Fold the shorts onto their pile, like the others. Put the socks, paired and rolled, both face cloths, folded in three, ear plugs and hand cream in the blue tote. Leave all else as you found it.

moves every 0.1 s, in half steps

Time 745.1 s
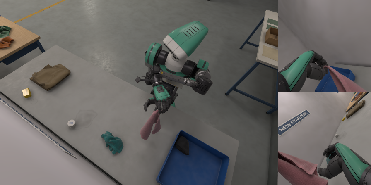C555 R534737376473500404404500527046t515516625i521577626m504578626r487578622l473579610e542777482 L537674342515584448477554581000t515457622i521442625m504444624r488447622l473445609e607671387

R513498497500506500500e496494480 L498496501501486502500e481478524
R512498498500506500500e496496480 L498498501501486502500m500502499e481482524
R510498499500506500500e495494481 L498498501500488500500t502488495i500510496r500501500l500501500
R509500498500506500500e495494481 L497498500500490500500e483490520
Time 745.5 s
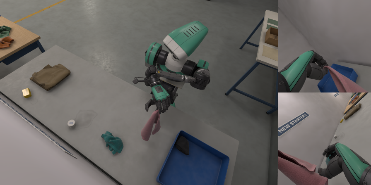C555 R536737375469500405405500531046t515516625i521577626m504578626r487578622l473580610e541776478 L537674342519585450468553578000t515458623i521442625m504445624r488448622l473446609e603667392

R509498498500504500500e493494482 L497498500502492499500e484488519
R507498499500504500500e491496484 L498498501500492500500e487492516
R507498499e490494485 L500498503500494500500e489496512
Re490496488 L500498500500496500500e492496509
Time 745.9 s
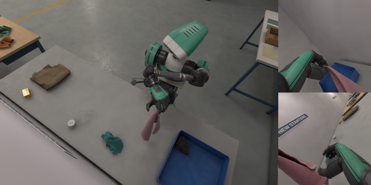C555 R538737375466499406406500534046t515516625i521577626m504578626r487578622l473580610e539775474 L536674342522585452464553577000t515457623i521442625m504445624r488448622l473446609e600665396

R502498499
L500498500500498500500i499510497
hold
hold
